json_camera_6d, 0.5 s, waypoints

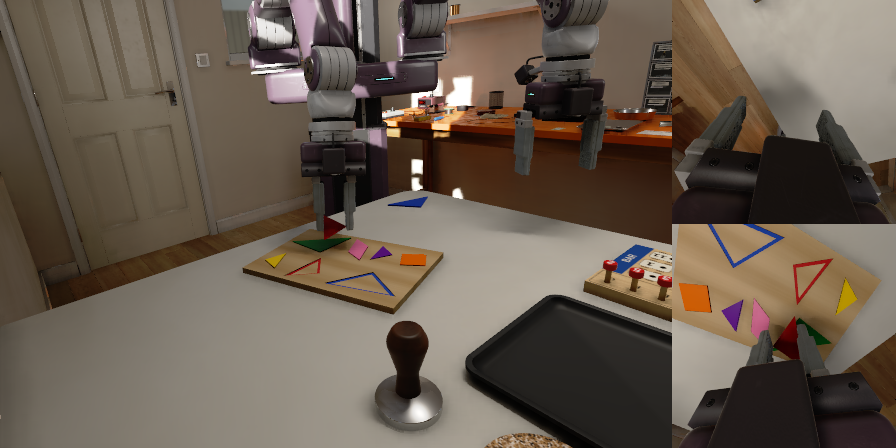R -2 -4 644, 3 98 21, -100 3 -3, 34. L 344 -95 647, 7 93 36, -100 9 -4, 94. Camera 277, -8 -93 -35
{"right": {"position": [-0.002, -0.004, 0.644], "rotation": [0.035, 0.208, -0.977, -0.999, 0.033, -0.029], "gripper": 0.034}, "left": {"position": [0.344, -0.095, 0.647], "rotation": [0.067, 0.352, -0.933, -0.995, 0.093, -0.036], "gripper": 0.094}}

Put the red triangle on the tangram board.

{"right": {"position": [-0.038, 0.031, 0.588], "rotation": [-0.587, 0.015, -0.810, -0.796, -0.191, 0.574], "gripper": 0.030}, "left": {"position": [0.344, -0.095, 0.647], "rotation": [0.067, 0.353, -0.933, -0.995, 0.092, -0.036], "gripper": 0.094}}
